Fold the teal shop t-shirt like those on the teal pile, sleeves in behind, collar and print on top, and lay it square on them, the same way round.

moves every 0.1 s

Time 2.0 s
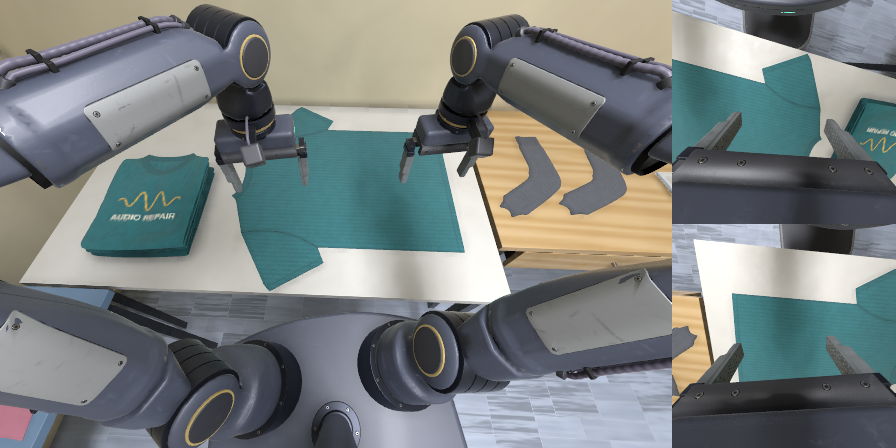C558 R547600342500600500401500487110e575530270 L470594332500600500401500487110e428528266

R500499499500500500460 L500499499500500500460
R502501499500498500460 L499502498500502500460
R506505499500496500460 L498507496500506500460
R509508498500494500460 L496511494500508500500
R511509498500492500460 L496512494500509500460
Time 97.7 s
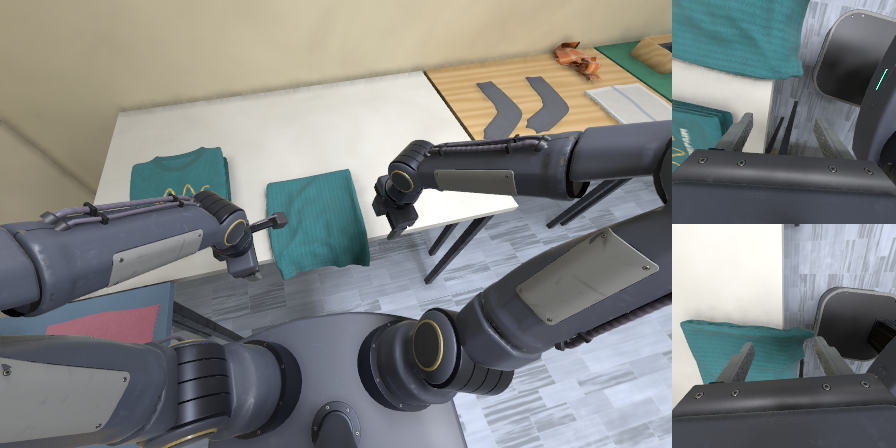C558 R529638339495599516531517406080e576533285 L452638313495599516531517407080e434526252

B438482520
B441483519
B445484518
B451485516
B459488513
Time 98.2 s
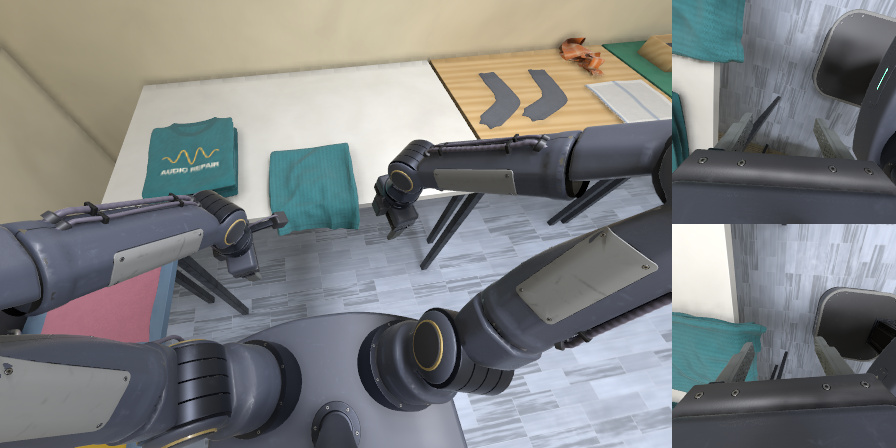C558 R529638340495599516531517407080e576533286 L452638314495598517531517407080e433526253

B467491510
B477493508
B487496505
hold
hold
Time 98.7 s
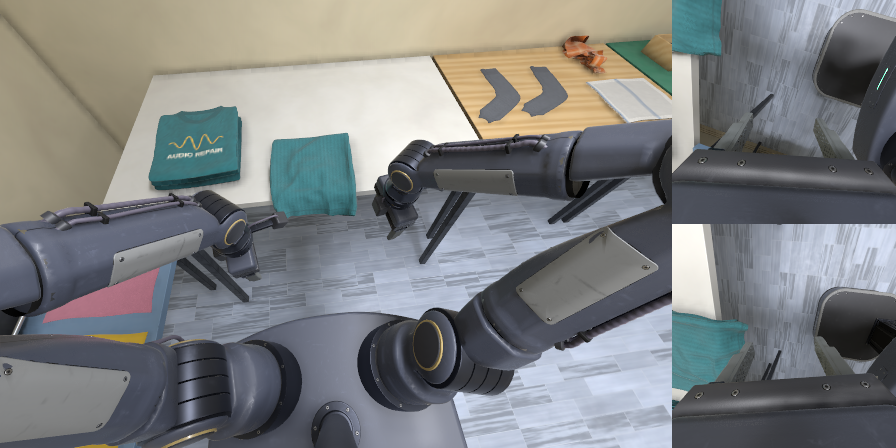C558 R529638340495599516531517407080e575533286 L452638314495598517531518407080e433526253

hold
hold
hold
hold
Re494497497
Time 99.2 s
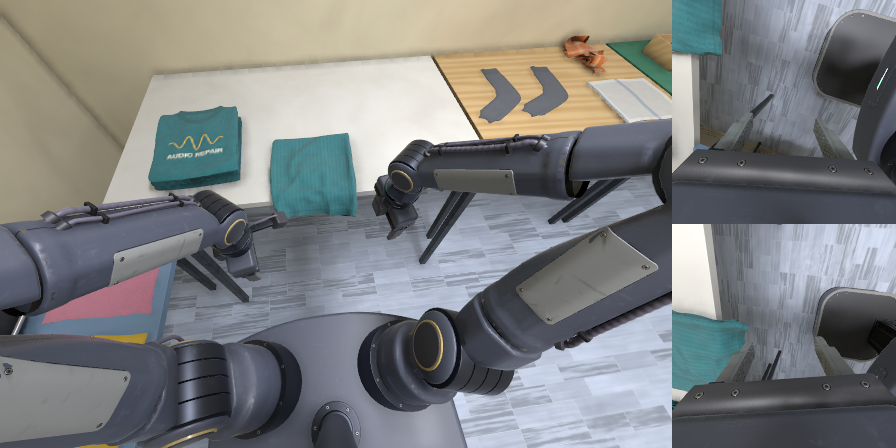C558 R529638339495599516531517407080e576533286 L452638314495599516531517407080e434526252

Re489495495
Re489495495
Re490495496
Re491496497
Re491496497
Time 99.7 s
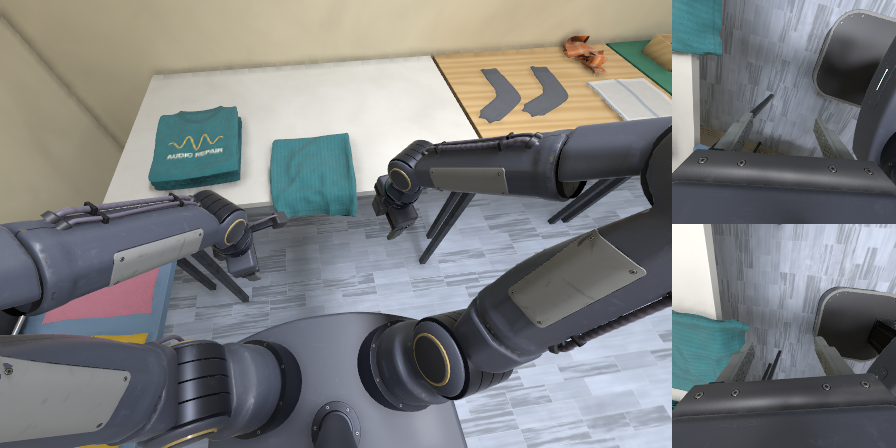C558 R529638340495599516531517407080e570531283 L452638314495598516531517407080e434526252

Re490497496
Re490497496
Re490497496
Re490496497
Re489497497
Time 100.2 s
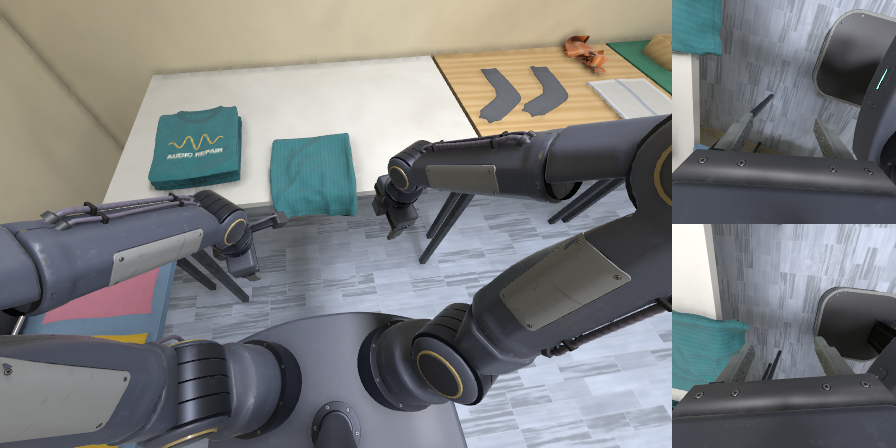C558 R529638340495599516531517407080e565529281 L452638314495598516531517407080e434526252

Re489497496
Re488497496
Re487497496
Re486497496
Re485497496
